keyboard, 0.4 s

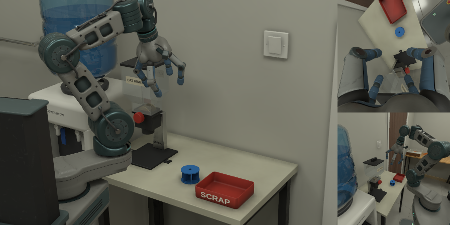R -35 540 1653, 24 94 23, -92 15 35, 92, tips 0 -54 157, 57 0 158, 0 57 158, -57 0 158. Camera 1659, -1 36 93, 100 4 0

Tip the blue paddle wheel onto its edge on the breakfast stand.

> d3 f38 w2 i2 e8 l7 x36 thumb 0 15 0 index -14 0 0 middle 0 -14 0 ring 14 0 0
